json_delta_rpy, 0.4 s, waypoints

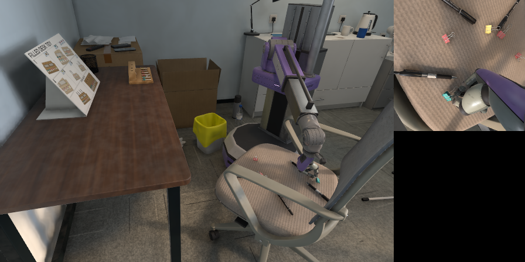R 386 568 510, -65 38 -66, 42 -55 -72, 0, tips 22 45 120, 21 57 121, 6 36 87, -9 31 78, -19 33 70. Base. Camera 1313 907 1229, -50 -69 -52, -82 58 3

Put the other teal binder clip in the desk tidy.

{"arm": {"position": {"x": 13.0, "y": -46.1, "z": 61.1}, "rotation": {"roll": -0.6, "pitch": -0.1, "yaw": -6.0}, "thumb": {"thumb_x": 1.4, "thumb_y": 7.9, "thumb_z": -3.6}, "index": {"index_x": -0.7, "index_y": -5.9, "index_z": -1.9}, "middle": {"middle_x": -0.3, "middle_y": 0.0, "middle_z": -0.4}, "ring": {"ring_x": 0.0, "ring_y": -0.2, "ring_z": -0.3}, "little": {"little_x": 1.2, "little_y": 0.2, "little_z": 0.9}}, "base": {"forward": 0.1, "left": -0.1, "turn_left": 0.0}}
